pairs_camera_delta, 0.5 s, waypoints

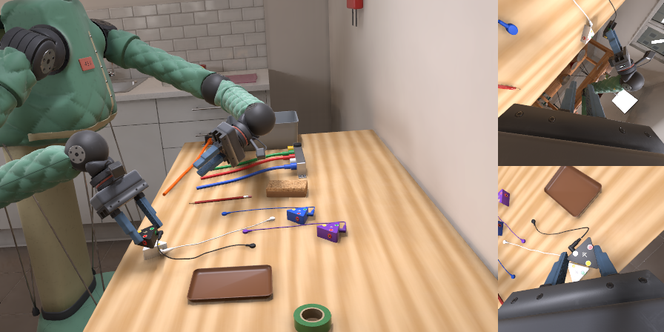R -216 136 1036, 59 80 4, -56 45 -69, 48. L -122 5 1237, -72 62 -32, -26 -66 -70, 19. Camera 524, -8 -94 -32

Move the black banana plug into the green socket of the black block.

R: position x=-3 y=+62 z=-47 rotation rx=-4.0 ry=+13.2 rz=+11.8 grip=-10 | L: position x=+0 y=+0 z=+0
